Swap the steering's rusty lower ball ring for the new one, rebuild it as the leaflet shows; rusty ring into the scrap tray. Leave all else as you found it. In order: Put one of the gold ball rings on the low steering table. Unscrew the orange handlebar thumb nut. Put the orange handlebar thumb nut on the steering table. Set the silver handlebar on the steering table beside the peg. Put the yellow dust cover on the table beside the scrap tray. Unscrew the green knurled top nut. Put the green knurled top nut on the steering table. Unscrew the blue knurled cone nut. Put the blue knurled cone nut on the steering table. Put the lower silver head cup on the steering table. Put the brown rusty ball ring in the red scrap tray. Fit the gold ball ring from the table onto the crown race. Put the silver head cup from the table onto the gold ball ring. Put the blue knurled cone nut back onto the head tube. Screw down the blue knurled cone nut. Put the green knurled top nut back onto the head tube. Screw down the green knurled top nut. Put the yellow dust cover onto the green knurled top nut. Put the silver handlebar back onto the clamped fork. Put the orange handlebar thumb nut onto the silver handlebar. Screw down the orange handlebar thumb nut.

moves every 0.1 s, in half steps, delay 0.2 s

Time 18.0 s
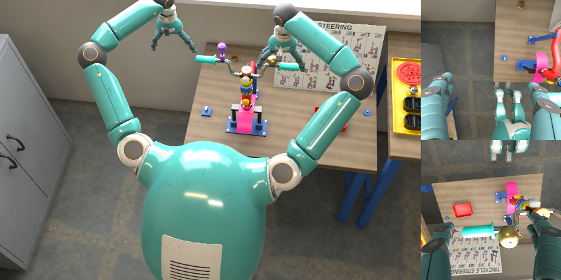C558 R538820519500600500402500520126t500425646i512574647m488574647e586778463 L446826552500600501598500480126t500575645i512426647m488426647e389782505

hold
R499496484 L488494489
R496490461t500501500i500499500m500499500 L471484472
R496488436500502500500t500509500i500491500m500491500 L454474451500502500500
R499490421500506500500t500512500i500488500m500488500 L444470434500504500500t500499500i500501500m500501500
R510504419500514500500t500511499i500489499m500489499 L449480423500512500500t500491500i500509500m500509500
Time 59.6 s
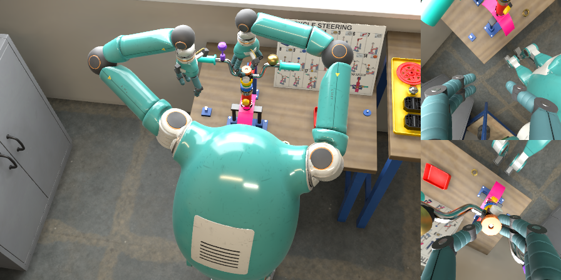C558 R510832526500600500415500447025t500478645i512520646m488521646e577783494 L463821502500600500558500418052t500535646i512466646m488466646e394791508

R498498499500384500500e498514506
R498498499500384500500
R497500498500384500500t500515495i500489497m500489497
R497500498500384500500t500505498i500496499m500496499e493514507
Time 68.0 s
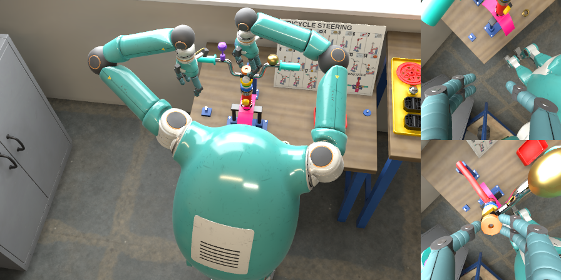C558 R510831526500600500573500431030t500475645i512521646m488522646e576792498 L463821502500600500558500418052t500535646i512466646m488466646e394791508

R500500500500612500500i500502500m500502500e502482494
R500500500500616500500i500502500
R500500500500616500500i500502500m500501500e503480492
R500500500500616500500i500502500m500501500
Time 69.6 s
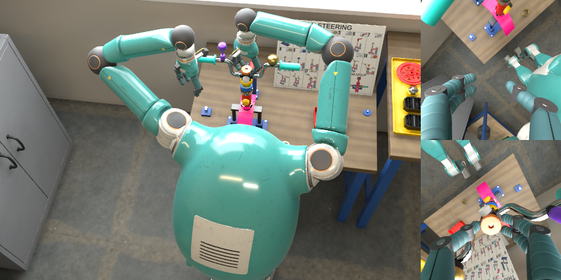C558 R510831526501600500432500573033t500474645i512525646m488524646e576775491 L463821502500600500558500418052t500535646i512466646m488466646e394791508

Rt500510497i500494498m500493498
Rt500518494i500489496m500487496
R500500500502492501500t500520492i500486495m500485495
R499500502502452501500t500520492i500485495m500483495
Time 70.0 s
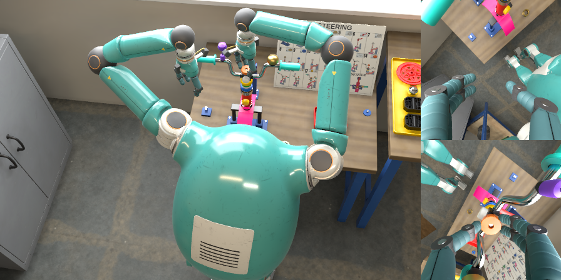C558 R510831526501600500456500590028t500476645i512521646m488522646e575773490 L463821502500600500558500418052t500535646i512466646m488466646e394791508

R499500502500408500500t500520492
R499500502498388499500e505524511
R500500500498384499500
R499500502500384500500e500520510
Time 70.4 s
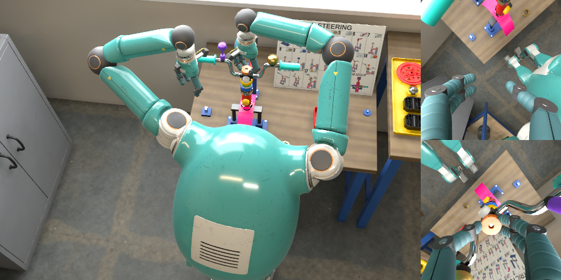C558 R510831526500600500427500569025t500478645i512520646m488521646e576776491 L463821502500600500558500418052t500535646i512466646m488466646e394791508

R499500502500384500500
R498500499500384500500
R497500500500384500500e499520509
R497500500500384500500
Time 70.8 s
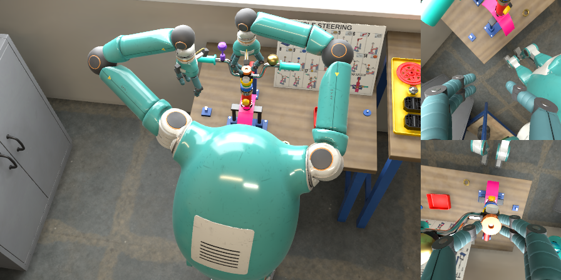C558 R510831526500600500401500488025t500478645i512520646m488521646e577781494 L463821502500600500558500418052t500535646i512466646m488466646e394791508

R498500499501384498500
R498500499501384498500e497518508
R498500499498384499500
R498500499498384499500e495516507
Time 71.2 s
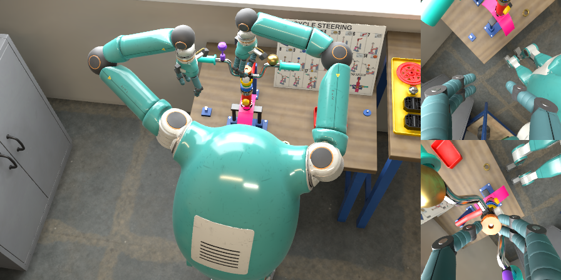C558 R510831526500600500446500416025t500478645i512520646m488521646e577786496 L463821502500600500558500418052t500535646i512466646m488466646e394791508

R498500499500384500500t500515495i500490497m500489496
R498500499500384500500t500505499i500497499m500496499e500512503
R498500499500392500500t500499500i500501500m500501500
R498500499501432498500t500498500i500502500m500502500
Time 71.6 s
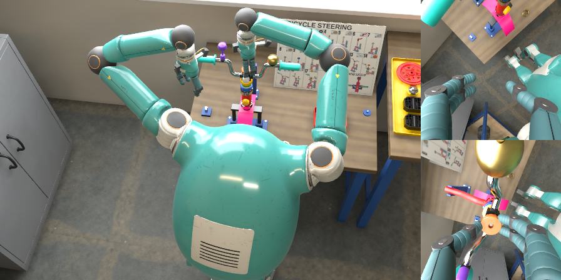C558 R510831526500600500530500405025t500478645i512520646m488521646e577790497 L463821502500600500558500418052t500535646i512466646m488466646e394791508

R498500499500484500500t500497500i500503500m500503500
R500500500500546500500m500503500
R500500500500594500500i500502500e503488495
R500500500500614500500
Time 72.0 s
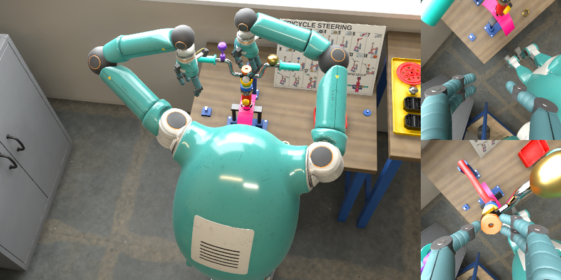C558 R509831526500600500572500431031t500475645i512522646m488523646e576791497 L463821502500600500558500418052t500535646i512466646m488466646e394791508

R500500500500618500500i500502500m500501500e503478492
R502500501500618500500m500501500
R500500500500618500500
R500502500500618500500t500499500i500501500m500501500e504480491
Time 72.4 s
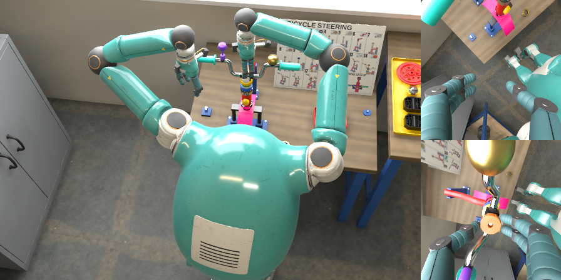C558 R509831526500600500502500400035t500473645i512524646m488526646e577788496 L463821502500600500558500418052t500535646i512466646m488466646e394791508

R500500500502618501500
R500498500502618501500
R501498498500618500500t500504500i500497500m500496500e499478492
R500500500500618500500i500496500m500495500
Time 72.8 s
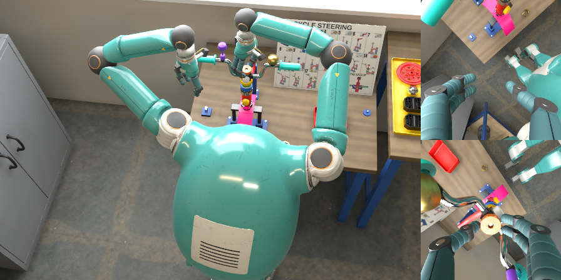C558 R509831526500600500423500437036t500473645i512526646m488526647e577784495 L463821502500600500558500418052t500535646i512466646m488466646e394791508

R500500500499610502500t500505500i500496500m500495500e498474489
R500500500499568502500t500501500i500499500m500499500
R500498500500514500500t500506498i500497499m500497499
R498500499500454500500t500514495i500491497m500491497
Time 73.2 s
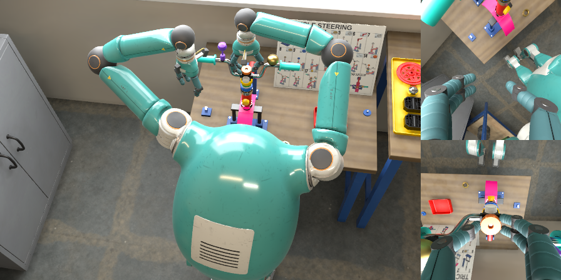C558 R510831526500600500402500519030t500475646i512523646m488522646e577779493 L463821502500600500558500418052t500535646i512466646m488466646e394791508

R498500499500406500500t500515495i500490497m500490497
R498500499500386500500t500515495i500490497m500491497e500522510
R498500499500382500500t500516494i500488497m500490497
R498500499500380500500t500518493i500487496m500488496
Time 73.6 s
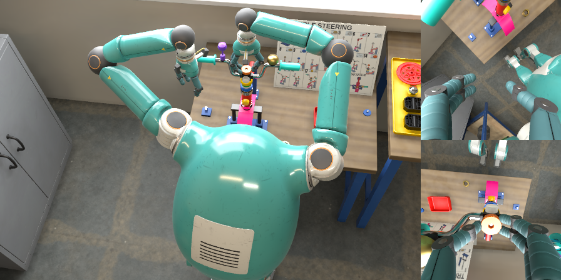C558 R510831526500600500400500492027t500477645i512522646m488520646e577781494 L463821502500600500558500418052t500535646i512466646m488466646e394791508

R498500499500380500500t500519492i500486495e497518508
R498500499501382498500
R498498499501382498500m500488496
R498498499498382499500e495516507
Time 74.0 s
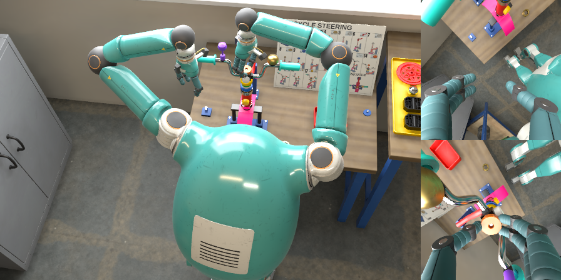C558 R510831526500600500444500417026t500478645i512521646m488520646e577786495 L463821502500600500558500418052t500535646i512466646m488466646e394791508

R500498497500382500500
R500496497500380500500
R501496498500390500500e498508503
R500498500500432500500
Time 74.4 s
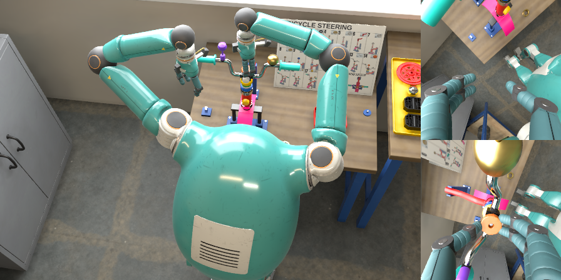C558 R509831526500600500529500404025t500478645i512521646m488520646e577790497 L463821502500600500558500418052t500535646i512466646m488466646e394791508

hold
hold
R500500500500500500500
hold
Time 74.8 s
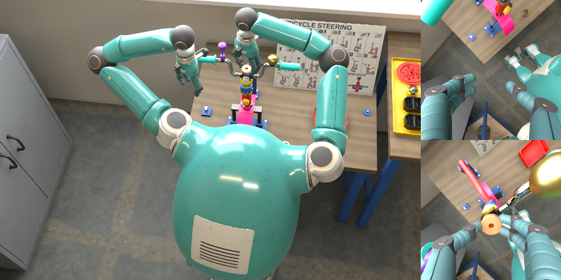C558 R510830526500600500574500433025t500478645i512521646m488520646e576791497 L463821502500600500558500418052t500535646i512466646m488466646e394791508

hold
R501478498
R501456496500504500500
R506458485500512500500e504464488
R512474469500522500500e520460482
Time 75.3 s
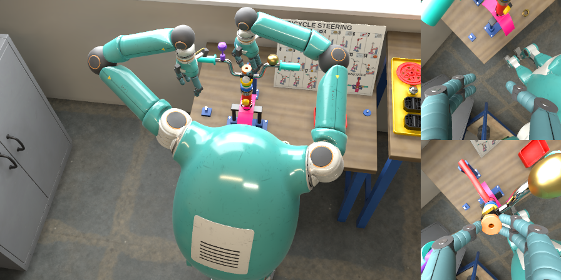C558 R510829526500600500574500433025t500478644i512521646m488520646e576790497 L463821502500600500558500418052t500535646i512466646m488466646e394791508

R520486443500540500500e539468479
R532496420500558500500e554474475
R545504414500566500500e568480469
R558508421500568500500e574484464
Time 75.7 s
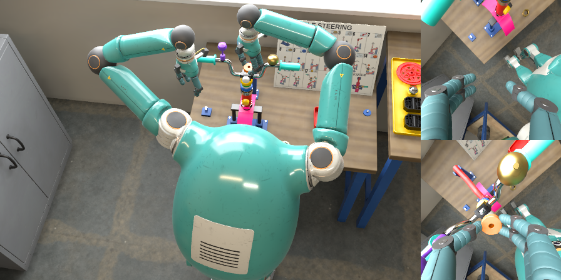C558 R512822519500600500560500420025t500478644i512521646m488520646e580783493 L463821502500600500558500418052t500535646i512466646m488466646e394791508

R574514439497564500500e581490457
R589520457497560500500
R599524469497556500500
R603526479498552499500
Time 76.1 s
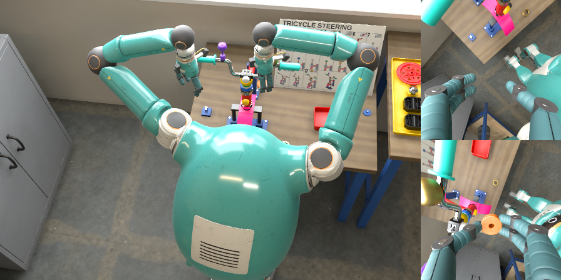C558 R525824502500600501515501401025t500478644i512522646m488520646e597779485 L463821502500600500558500418052t500535646i512466646m488466646e394791508

R602530483498550499500e585516430
R599538484500552500500e578516423 L503500500500502500500
R591552485500554500500e568524428 L526500498500514500500
R580568487498554499500e557536440 L550500498500528500500
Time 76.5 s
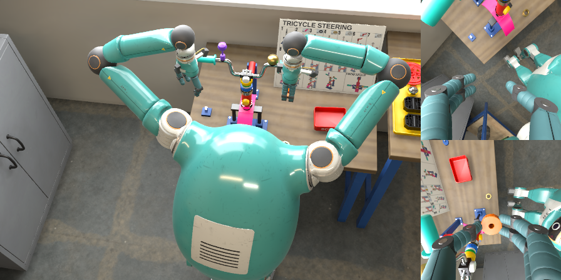C558 R547830497500600500474500404025t500478644i512521646m488520646e617782471 L463821502500600500558500418052t500535646i512466646m488466646e394791508

R565584491498554499500e544544455 L574498498500542500500e587496571
R547594496500550500500 L590498497500552500500e597478560
R530600499501544498500 L597498494500558500500e602472549
R516606501501542498500 L596498496500556500500e594470536
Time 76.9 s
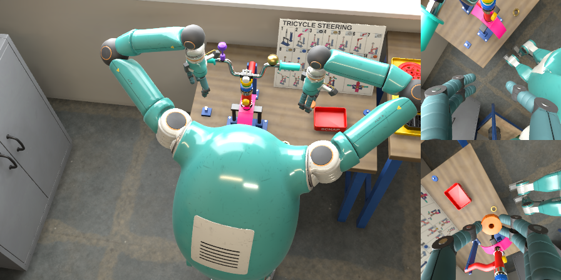C558 R565844494500600500437500423025t500478644i512521646m488520646e630790458 L473821502500600500540500408052t500535646i512466646m488466646e406792519

R505608503500540500500 L588500507498548499500e580472522
R502606504500538500500 L578502521500540497500e566482514
R501606506500536500500 L564506537500530497500e545490509
R501608506502536501500 L550508554501520498500e529500508
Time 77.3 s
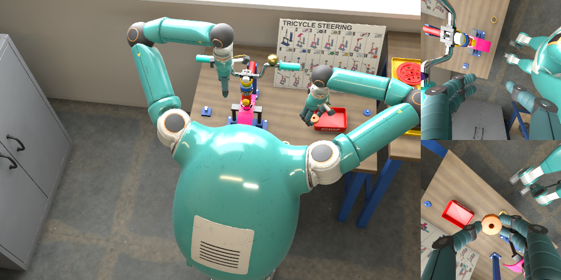C558 R569868495500600500415500448025t500478644i512521646m488520646e633799457 L494820501499600500500500400052t500535646i512466646m488466646e427785527

R499608504503536500500 L539510574501510498500e520506507
R500608503501536498500 L530512582e506500502
R502606504500538500500 L521510571e507498500
R502604504502536501500 L515506552e508504503
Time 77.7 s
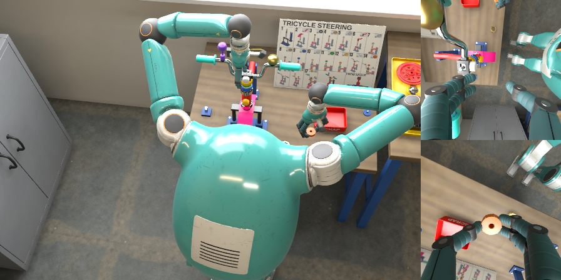C558 R569892496500600500404500473025t500478644i512521646m488520646e633812462 L506822513500600500484500401052t500535646i512466646m488466646e435784529

R500588503502526501500 L508504527e505506503
R500564503500516500500 Le502502501
R500544500
R501530498
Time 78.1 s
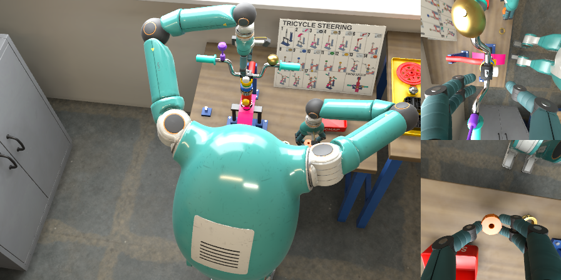C558 R569914497500600500400500499025t500478644i512521646m488520646e630826464 L510824525500600500484500401052t500535646i512466646m488466646e437785530

R500514500
hold
R500502500
hold
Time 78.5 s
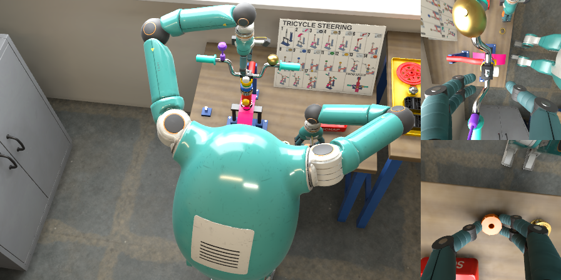C558 R570921497500600500400500502025t500478644i512521646m488520646e629830465 L509824525500600500484500401052t500535646i512466646m488466646e437785530

hold
R500500500
hold
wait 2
R500502500500502500500t500515495i500487496m500489496 L503522502
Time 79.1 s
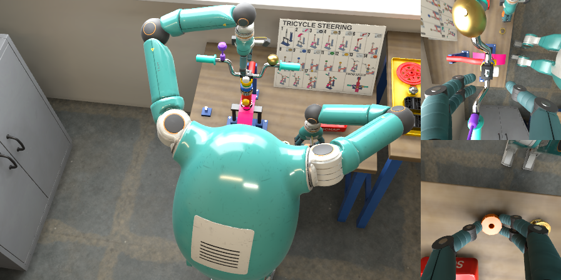C558 R570921497500600500400500502025t500478644i512521646m488520646e629830465 L509824525500600500484500401052t500535646i512466646m488466646e437785530

Rt500506498i500495498m500495498 L506544502
Rt500499500i500501500m500501500 L506550502
Rt500498500i500502500m500502500 L503546502
Rt500498500i500503500m500503500 L502540501
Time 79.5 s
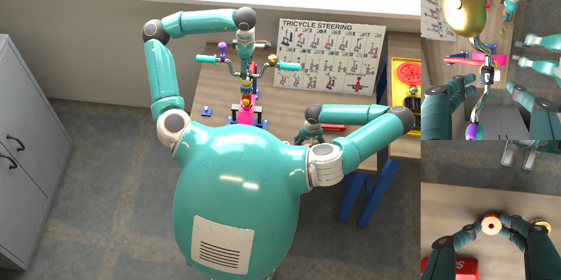C558 R570921497500600500400500502027t500477645i512522645m488520645e629830465 L510830525500600500484500401052t500535646i512466646m488466646e437787531

R500498500t500497500i500504500m500504500 L500530500t500496500i500504500m500504500
R500488500t500492500i500507500m500509500 L500516500500502500500t500488500i500512500m500512500
R500474500i500506501m500508501 Lt500488500m500512500
R500468500 Lt500495499i500503500m500503500
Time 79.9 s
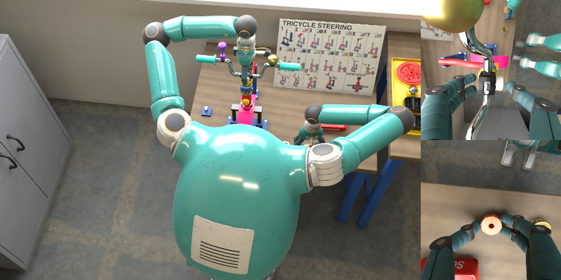C558 R570921497500600500400500502034t500474645i512526646m488524646e629830465 L510837525500600500483500401048t500533646i512468646m488468647e437792532

R500468500t500498501i500502501 Lt500484494i500510497m500510497
R500470500 L500500500500498500500t500470486i500522492m500522492
R500474500i500501500m500501500 Lt500461479i500530487m500530487
R500484500
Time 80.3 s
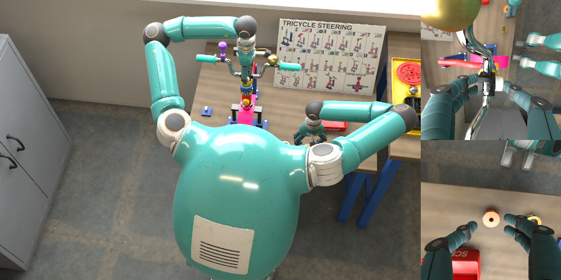C558 R569914497500600500400500502046t500467645i512531647m488531646e630827464 L511838525500600500483500401037t500527645i512473646m488473647e437792532

Lt500461479i500532487m500533487
hold
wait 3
L500480503
L500462503
